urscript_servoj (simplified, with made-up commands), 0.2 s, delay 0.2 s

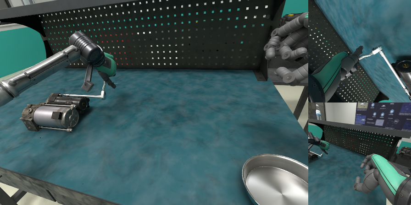R joints 119 63 -76 120 82 -46 59, 561 -68 1040, 18 59 -78, 91 20 36, 17, tips 17 25 107, 17 70 108, 6 44 74, -10 40 66, -21 39 60. L joints 109 55 -78 77 48 -64 -49, 744 454 944, 40 82 -40, -69 56 45, 0, tips 64 -96 79, 23 -42 58, 6 -39 52, -12 -38 47, -29 -40 44. Torso joints 108. Head 19 13. Camera 235 31 1156, 80 32 -51, 31 -95 -10
right: servoj([2.0698, 1.1038, -1.3186, 2.0871, 1.4285, -0.7964, 1.0239])
right: rq_move(210)
right: set_thumb([0.017, 0.025, 0.107])
right: set_index([0.017, 0.070, 0.108])
right: set_middle([0.006, 0.044, 0.074])
right: set_ring([-0.010, 0.040, 0.066])
right: set_little([-0.021, 0.039, 0.060])
left: servoj([1.9011, 0.9585, -1.3552, 1.3406, 0.8346, -1.1242, -0.8499])
left: rq_move(255)
left: set_thumb([0.064, -0.096, 0.079])
left: set_index([0.023, -0.042, 0.058])
left: set_middle([0.006, -0.039, 0.052])
left: set_ring([-0.012, -0.038, 0.047])
left: set_little([-0.029, -0.040, 0.044])
set_torso([0.108])
set_head([0.3316, 0.2313])

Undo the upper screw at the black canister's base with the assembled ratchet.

right: rq_move(209)
right: set_thumb([0.017, 0.024, 0.107])
right: set_index([0.017, 0.069, 0.108])
left: servoj([1.9023, 0.9610, -1.3525, 1.3363, 0.8405, -1.1250, -0.8594])
left: set_thumb([0.064, -0.096, 0.080])
left: set_index([0.023, -0.045, 0.056])
left: set_middle([0.005, -0.043, 0.052])
left: set_ring([-0.013, -0.040, 0.046])
left: set_little([-0.029, -0.042, 0.043])
set_head([0.3318, 0.2330])
